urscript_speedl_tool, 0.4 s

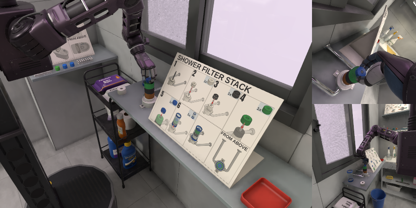R -34 454 828, 0 100 0, 65 0 -76, 23, tips 13 21 104, 20 57 105, 4 56 105, -8 34 52, -17 33 48. Base. Camera 587, 0 58 81, 100 1 0

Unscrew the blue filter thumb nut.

speedl(in_tool([-0.001, -0.001, 0.000, 0.02, 0.01, -1.82]), a=5)
rq_move(231)
set_thumb([-0.001, 0.003, 0.001])
set_index([0.000, 0.000, 0.000])
set_middle([0.000, 0.000, 0.000])
set_ring([0.000, 0.000, -0.006])
set_little([-0.001, 0.000, -0.005])
set_base([0.000, 0.000, 0.000])
